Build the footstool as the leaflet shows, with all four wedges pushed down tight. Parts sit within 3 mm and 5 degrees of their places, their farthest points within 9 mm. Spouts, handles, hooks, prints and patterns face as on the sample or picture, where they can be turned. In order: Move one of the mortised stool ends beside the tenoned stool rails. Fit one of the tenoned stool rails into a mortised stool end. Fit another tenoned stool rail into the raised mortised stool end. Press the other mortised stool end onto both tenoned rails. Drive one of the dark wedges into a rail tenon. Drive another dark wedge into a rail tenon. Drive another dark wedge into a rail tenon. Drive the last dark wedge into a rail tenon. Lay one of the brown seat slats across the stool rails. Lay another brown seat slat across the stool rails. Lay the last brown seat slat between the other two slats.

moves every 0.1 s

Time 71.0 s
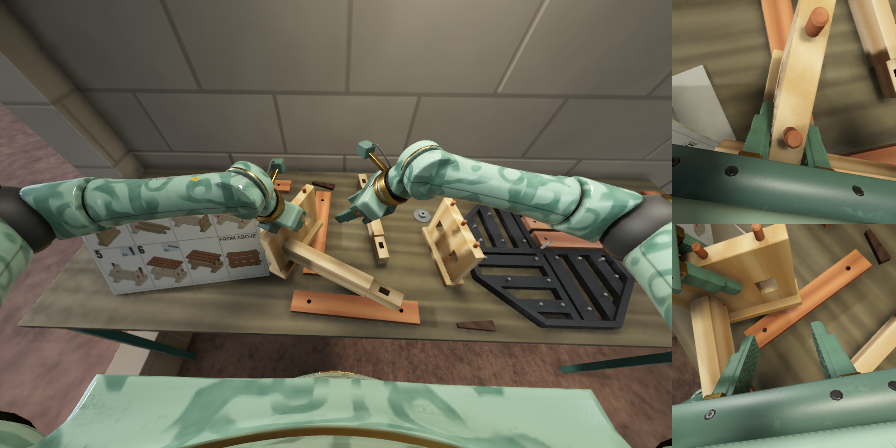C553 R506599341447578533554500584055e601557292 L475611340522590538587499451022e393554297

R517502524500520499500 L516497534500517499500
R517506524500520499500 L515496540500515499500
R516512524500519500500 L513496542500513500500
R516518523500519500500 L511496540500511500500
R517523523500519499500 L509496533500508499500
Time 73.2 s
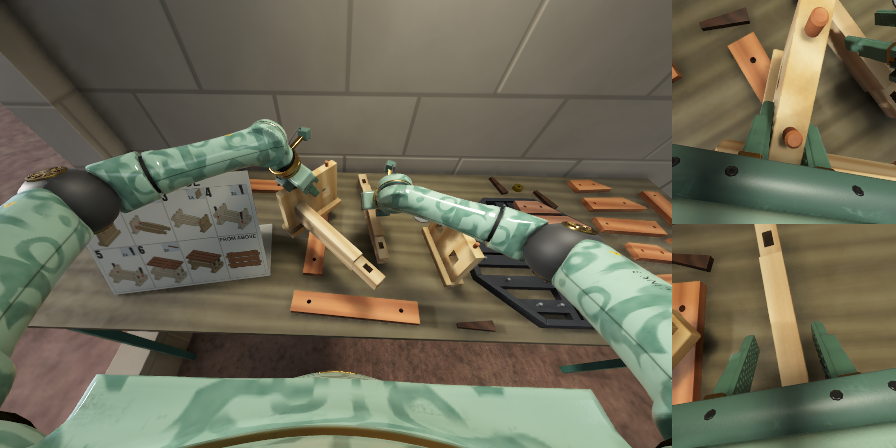C553 R531633374495580560600500508055e585573293 L484611367533589530568499427022e409555305

R499516502
R499521503
R500521503
R500518503
R500511501
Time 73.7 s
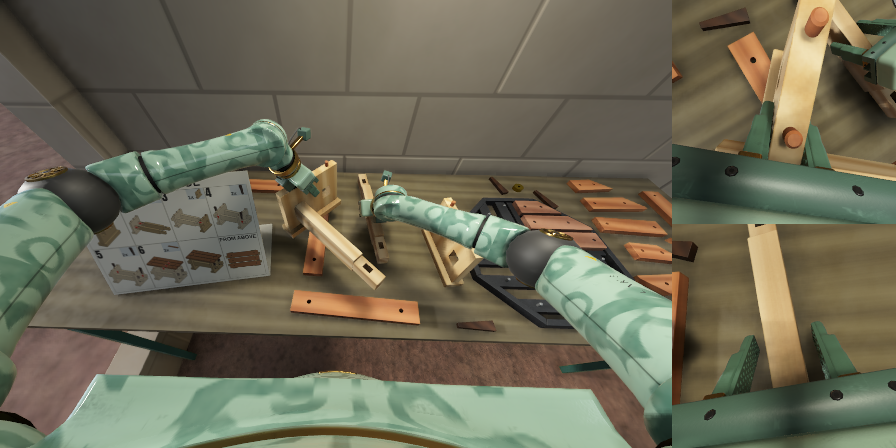C553 R531644376496580560600500508055e580576293 L484611367533589530568499427022e409555305

R500506500
hold
hold
hold
R500499499500500499460
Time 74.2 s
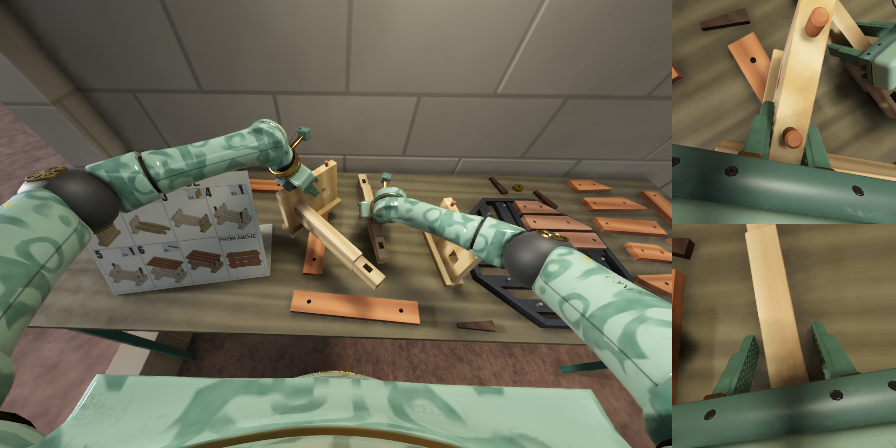C553 R531645376496580560600499508053e579577293 L484611367533589530568499427022e409555305

R500499499500500499460
R500499499500500500461
hold
hold
hold
R500493499e504495502
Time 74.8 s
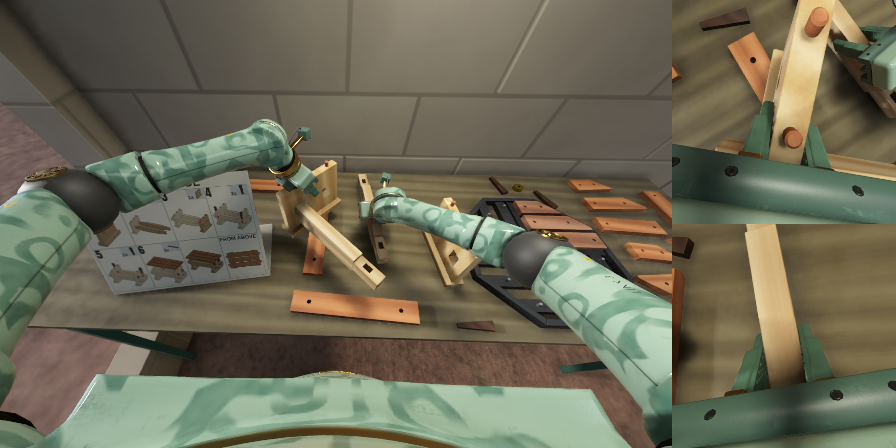C553 R531645376496580560600499508030e579577293 L484611367533589530568499427022e409555305

R500486497500499500500e509493502
R500477490501497500500e517491500
R499470480501495500500
R500468469500493500500
R500470461500491500500
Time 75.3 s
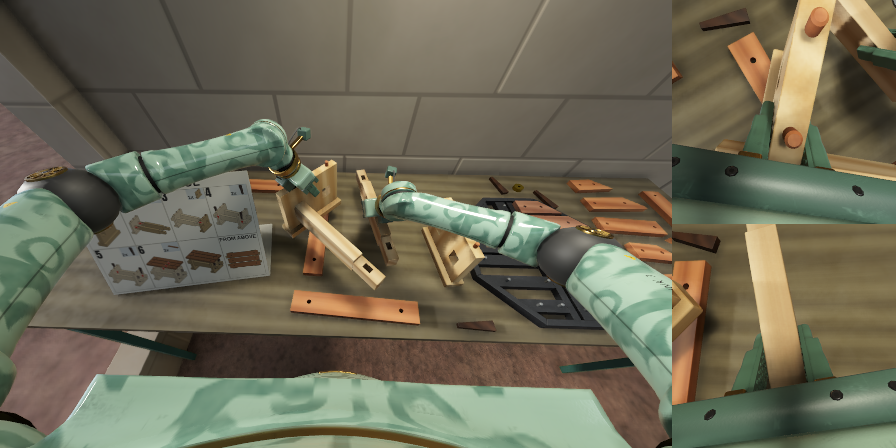C553 R530632366491580559599499517030e590573291 L484611367533589530568499427022e409555305

R499472457500490500500
R499473454500489500500
R499473454500489500500e529487487
R499474456500489500500
R500478462500488500500
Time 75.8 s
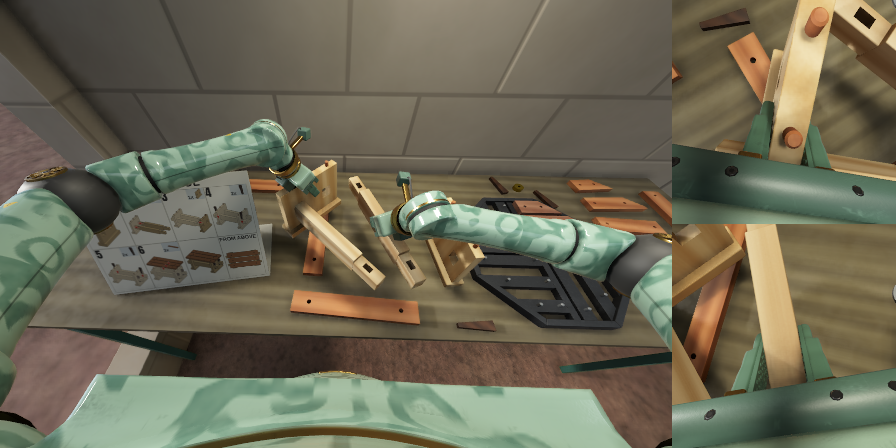C553 R529618343479580556593499537030e606567284 L484611367533589530568499427022e409555305

R500484468499486500500 L500497498499500500500
R500490478499484500500
R500495486500483500500
R500498492500485500500
R498500496500487500500
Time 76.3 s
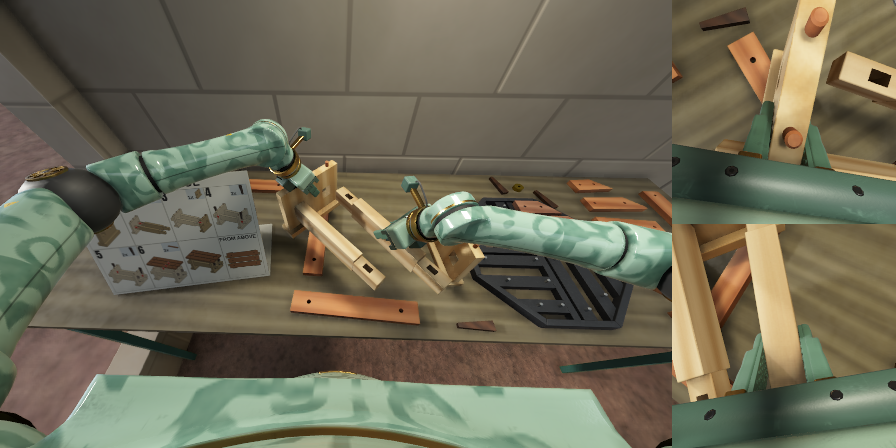C553 R529615335464580547579499561030e614562278 L484611367533589530568499427022e409555305

R494503501500490500500
R492504505500494500500
R492503505
R494501504
R497500502
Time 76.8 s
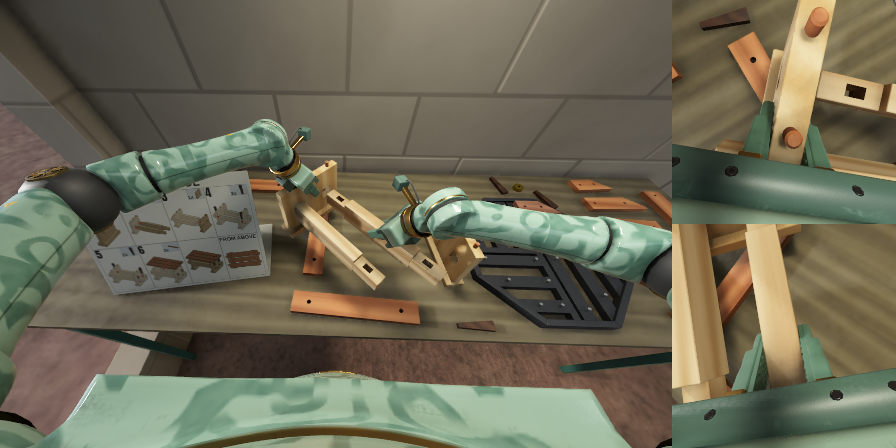C553 R526617337460581544574500567030e612562281 L484611367533589530568499427022e409555305

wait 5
L500496497
hold
hold
hold
hold
R499498500
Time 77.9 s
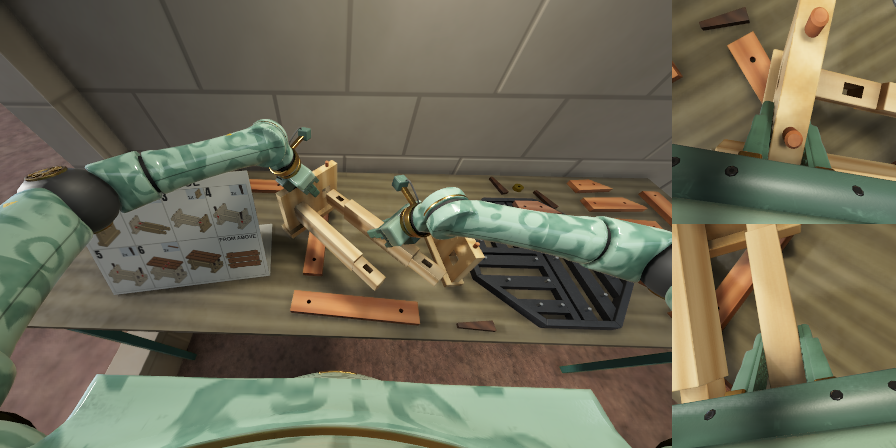C553 R526617338460581544574500567030e611562281 L484611367533589530568499427022e409554305

R497498503501500500500
R496498504
R495498504
R495498505501500500500
R494498505
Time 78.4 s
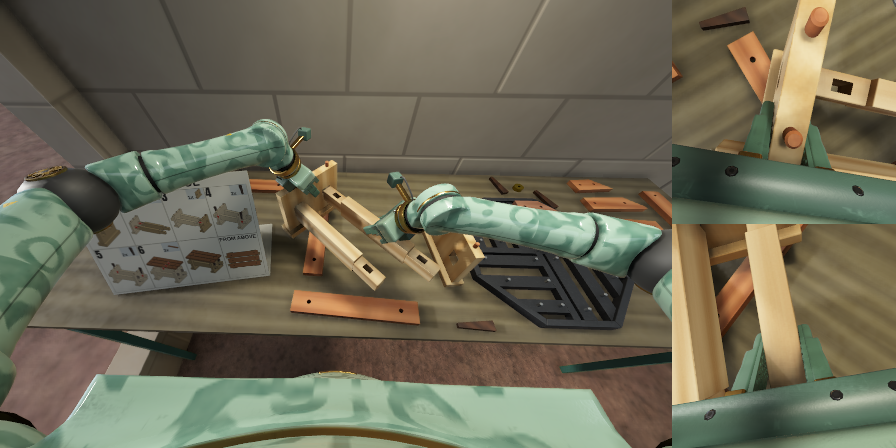C553 R523617341460580545574499567030e609563283 L484611367533589530568499427022e409554305

R494498506
R491498508
R489498510
R487499512 L500497497498501499500
R487499513501500501500 L501497496
